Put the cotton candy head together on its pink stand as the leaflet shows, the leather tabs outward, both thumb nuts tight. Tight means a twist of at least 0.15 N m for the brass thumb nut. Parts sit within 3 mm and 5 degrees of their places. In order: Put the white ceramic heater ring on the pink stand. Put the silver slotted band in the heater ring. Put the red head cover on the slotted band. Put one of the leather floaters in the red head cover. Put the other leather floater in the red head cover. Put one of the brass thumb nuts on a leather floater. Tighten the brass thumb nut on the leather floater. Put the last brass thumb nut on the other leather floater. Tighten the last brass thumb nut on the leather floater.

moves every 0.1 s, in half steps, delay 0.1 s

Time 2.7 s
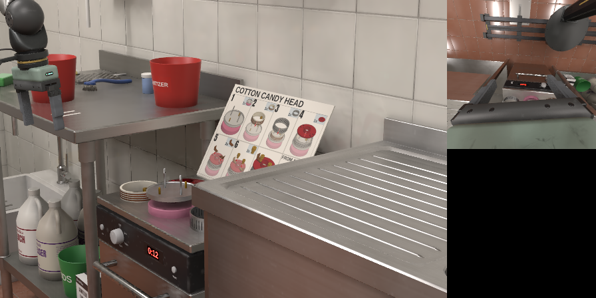C515 R405592639510599500429507570110e345484691

hold
B500496500
B500484500
B500469500
B500455500
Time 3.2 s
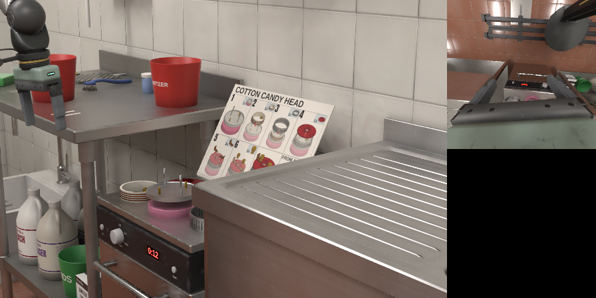C515 R409592634510599500429507570110e349484686

B500447500
B500444500
B500446500
B500453500
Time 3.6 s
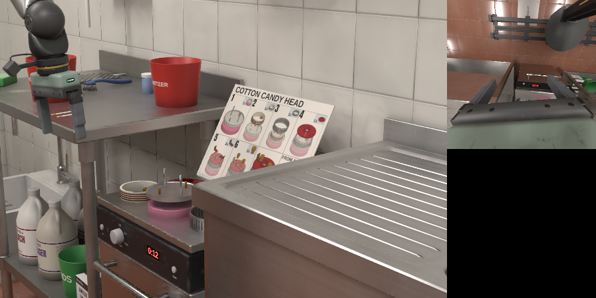C515 R424592614510599500429507570110e363484667

B500464500
B500479500
B500493500
hold
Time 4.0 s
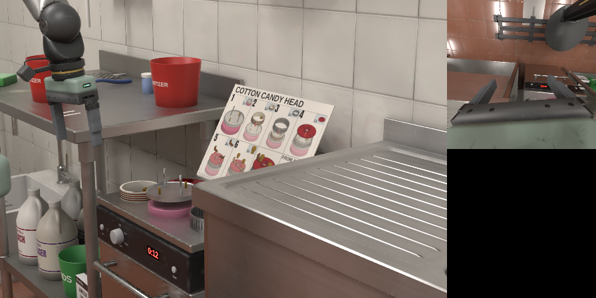C515 R430592606510600500429507570110e370484658

hold
hold
hold
R505500523500480498500
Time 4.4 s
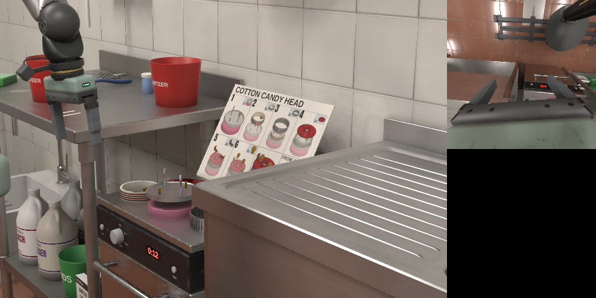C515 R430592606510599500429507570110e369484659

R513502550497458497500
R519502574497438497500
R524502589495424495500
R526506597494416493500
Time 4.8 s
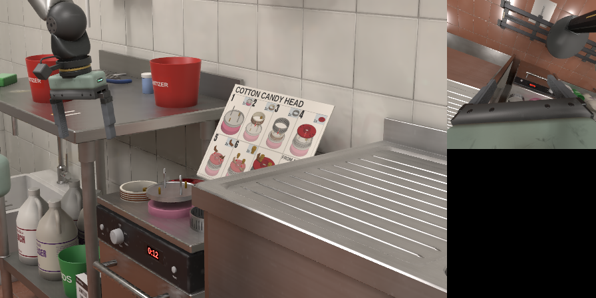C515 R434592621512599502406511532110e365483662

R527506601494412491500
R528508598494410491500
R526510599494410491460
R526514599492410490460
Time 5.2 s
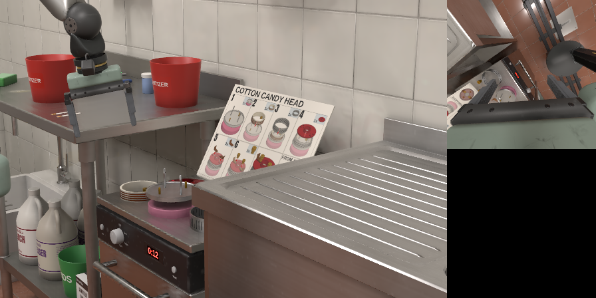C515 R440594643516599507408517465110e363482665

R524516599491410488460
R522516600491410486460
R522518600491410486460
R523520601488412484484
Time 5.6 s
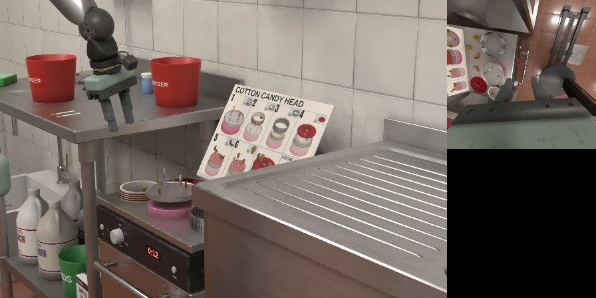C515 R445598665519597511454519413030e365482667

R526522605488412482500
R526524607488412482500
R526524607486414483500
R521524602486424485500
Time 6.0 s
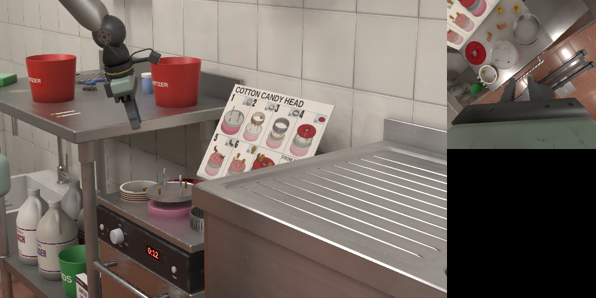C515 R451603688522596515521511403025e373484671

R518522590490434484500
R514516571493448487500
R509512551494464491500
R504506528497480495500
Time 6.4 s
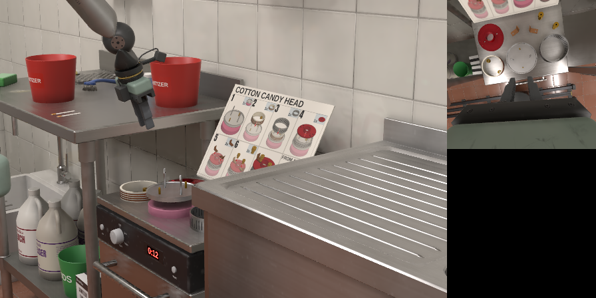C515 R454607705524595518558501419025e380487675

hold
hold
hold
hold
R498502509500504500500
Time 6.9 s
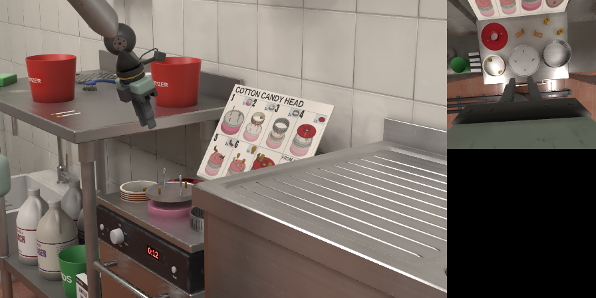C515 R454607706525595519561500421025e380487675

R495510524500508500500
R491540543502512498500
R486570556502516498500
R486584565502518498500
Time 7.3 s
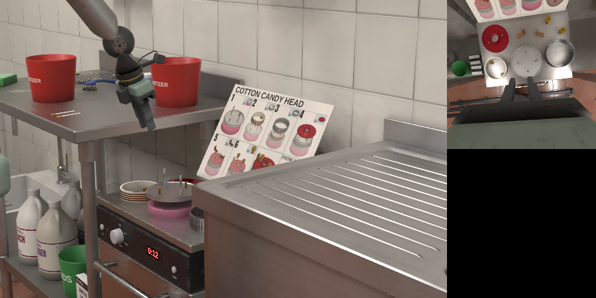C515 R453613712527595517555500416025e385489682

R484586565501518496500
R486584554501514496500
R489582543502512498500
R494578528502508498500
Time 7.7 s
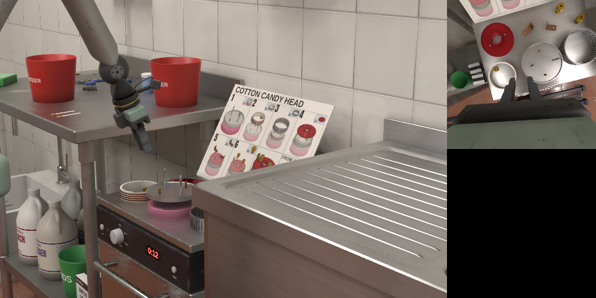C515 R450632726531594515544499410025e394499700

R496570517502504498500
R498560509502502500500
R498552502
R500530500
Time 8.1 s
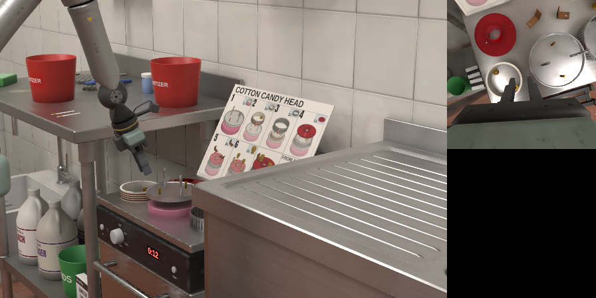C515 R449647729532594514541500409025e403509706

R500510500
hold
hold
hold
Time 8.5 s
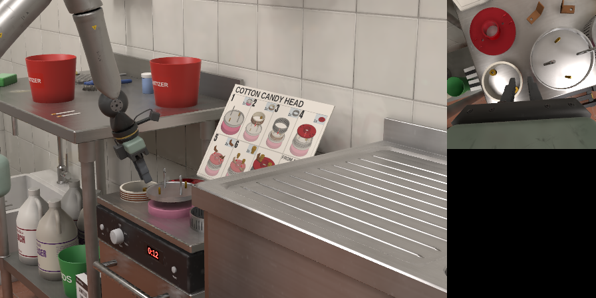C515 R449650729532594515541500409025e404510706

R498524500
R496548501
R496552501
R498542500
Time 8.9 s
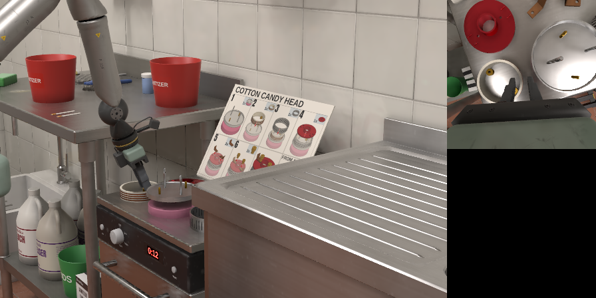C515 R449658729532594515541500409025e409516709

R500526500
hold
hold
hold
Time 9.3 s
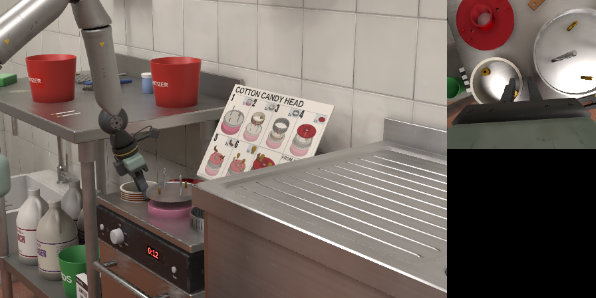C515 R449661729532594515541500409025e411518709

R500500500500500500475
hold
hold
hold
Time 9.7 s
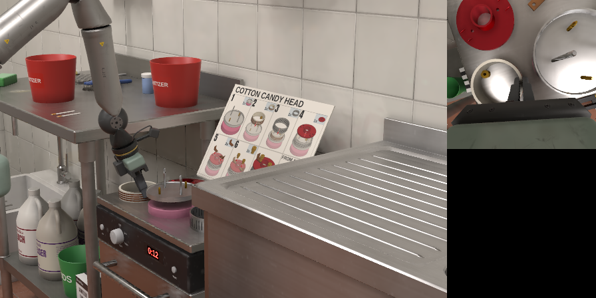C515 R449661729532594515541500409006e411518709

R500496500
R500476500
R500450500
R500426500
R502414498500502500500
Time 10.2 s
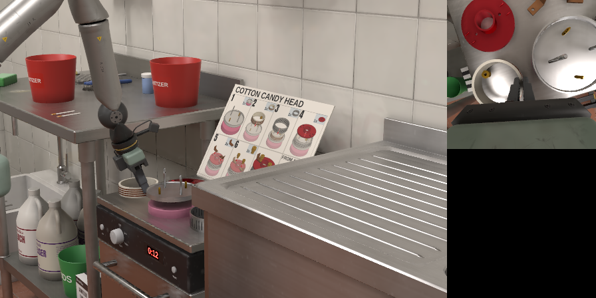C515 R449654729532594515541500409009e404510707

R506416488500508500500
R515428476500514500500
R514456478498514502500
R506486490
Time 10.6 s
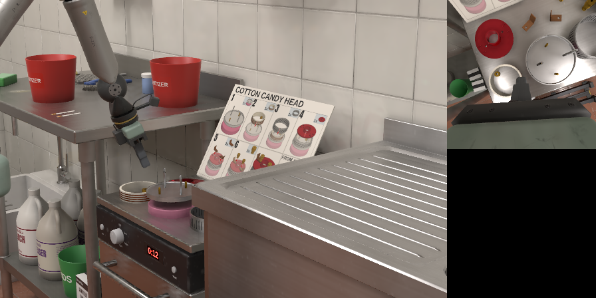C515 R451637726533594513535500406000e394500703

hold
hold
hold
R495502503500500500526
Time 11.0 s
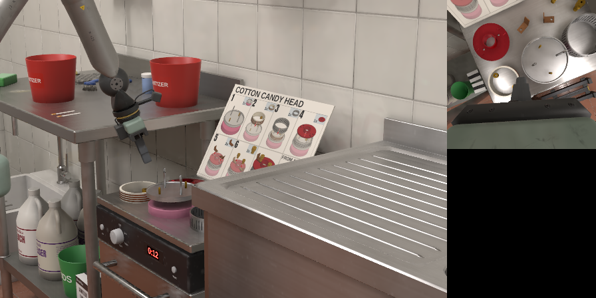C515 R451636725532594511533500406000e394500703

R489508507
R488532509500498500500
R490558508
R495562505
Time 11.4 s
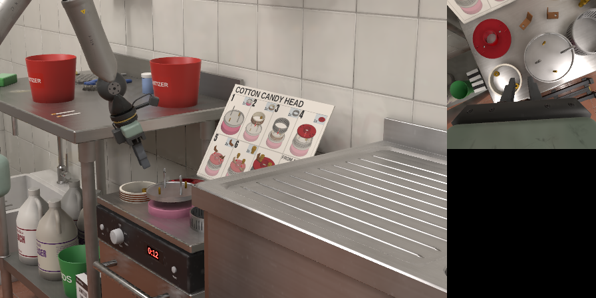C515 R449643727532594512534500406026e397504706

R497550503
R498528500
hold
hold
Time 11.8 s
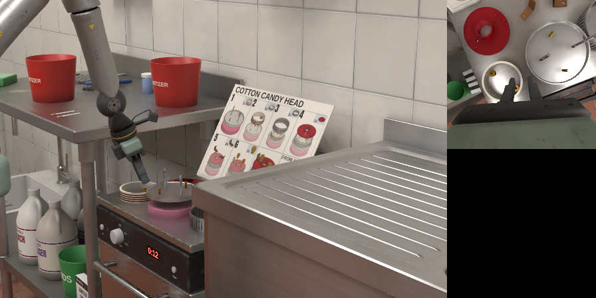C515 R448650727532594512534500406026e402509708

hold
hold
R500524500500500498500
R498548500
R498554500
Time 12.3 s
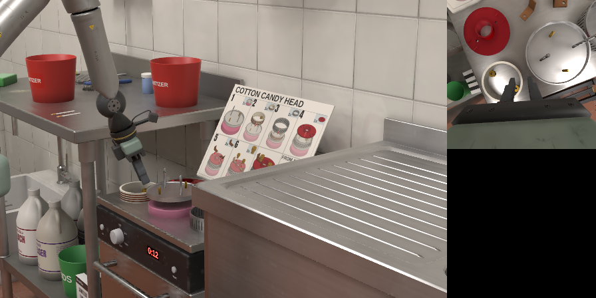C515 R448653727533594512534500406026e405513710

R498542498
R498524498
hold
hold
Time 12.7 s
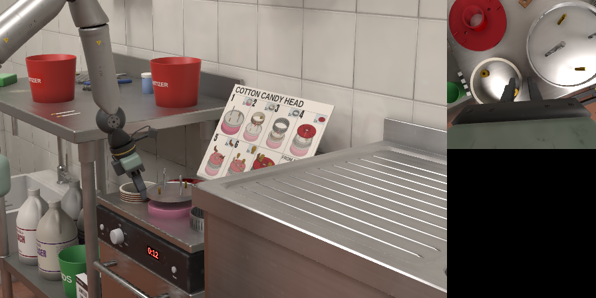C515 R448661727533594511534499406026e409518712

R500500502502500500474
hold
hold
hold
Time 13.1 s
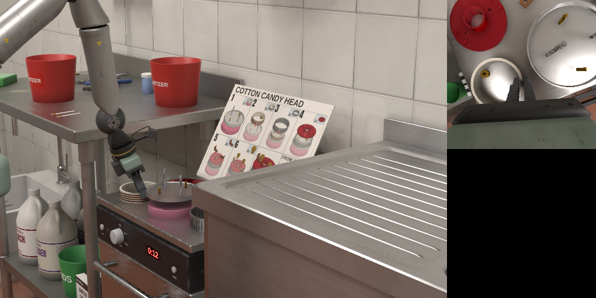C515 R448661727533593512534500406006e409518711

R500496498
R500474500
R500448500
R500424498
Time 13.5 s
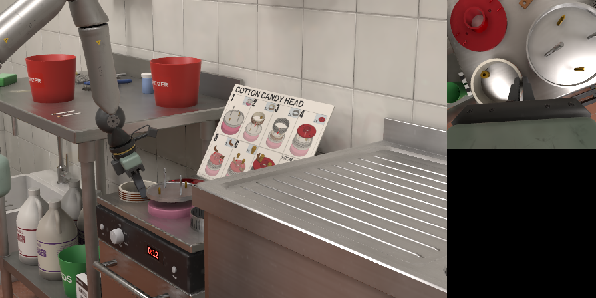C515 R448657727533593512534500406006e406513710

R502412498500502502500
R508412488498508502500
R515422476498516500500
R526438459500528500500
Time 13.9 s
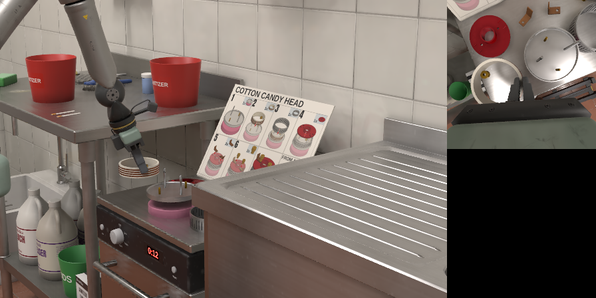C515 R449639725533594510530500405006e392500705

R536454441500540502500
R547468426498550502500
R553478418498554500500
R548492424500550498500
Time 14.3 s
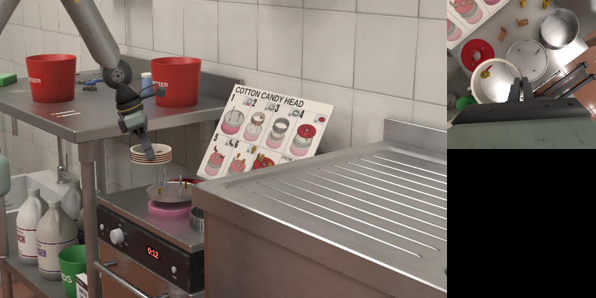C515 R457629711533594499498500400006e388499707

R539504436499542496500
R522520462500526498500
R511528485500510498500
R505520493
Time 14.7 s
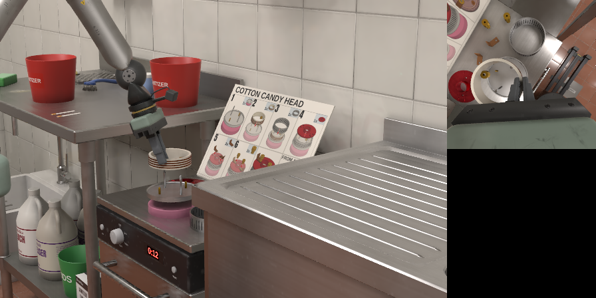C515 R464632700533594490472500404006e393504710

R500508498500500500500
hold
hold
hold
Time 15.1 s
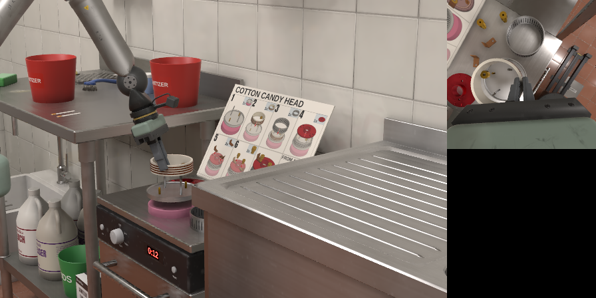C515 R465634699533594490472499404006e394504710

R500524502502502498500
R499548504
R500550502500502500500
R500540502
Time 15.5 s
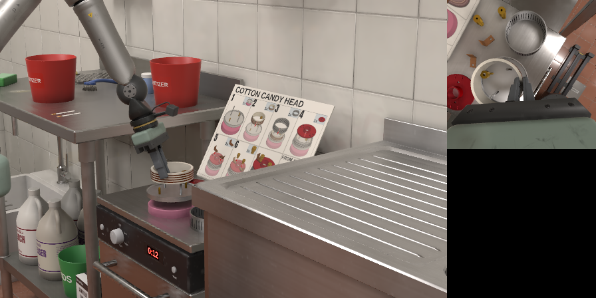C515 R465641700534593489470500405006e399509711

R500536500
R500534500
R498520500
hold
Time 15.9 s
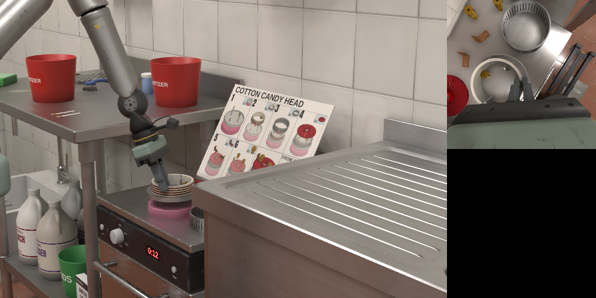C515 R465648700534593489470500405006e404513712

hold
R500500500500500500510
hold
hold
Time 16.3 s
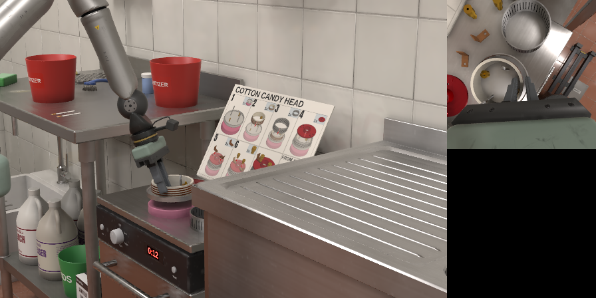C515 R465648700534593489470500405016e404513712

hold
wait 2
R503476497
R510456492500496500500
R536464467500486500500
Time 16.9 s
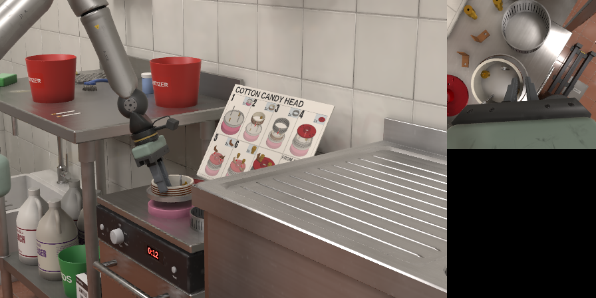C515 R465644699534593489470500404016e401510710

R565484442500478500508
R578494429502474500500
R580494427502472500500
R580494427500472498500
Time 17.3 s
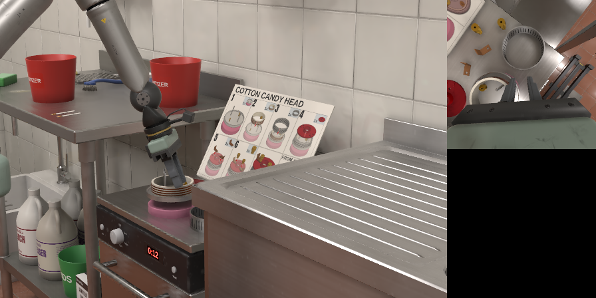C515 R479641687535593496487500401024e412509688

R578496429500472498500
R571500435500474498500
R561508443502478498500
R538524467502486498500
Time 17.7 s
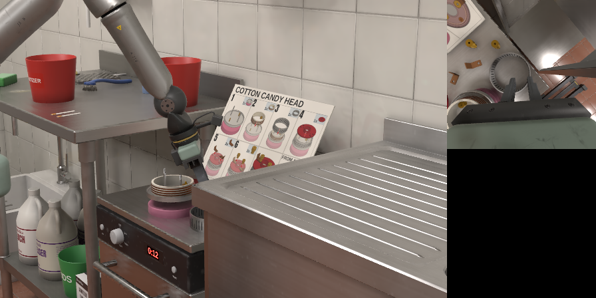C515 R495641672536593502507500400024e420515668

R515534484
R504524499
hold
R500500500500500500500
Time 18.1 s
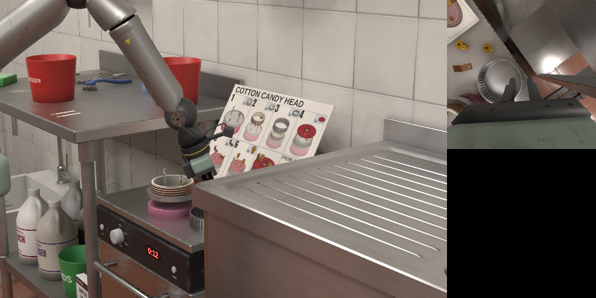C515 R499646668537593504512500401024e423519665

hold
hold
R496526501
R496550501
R498554500
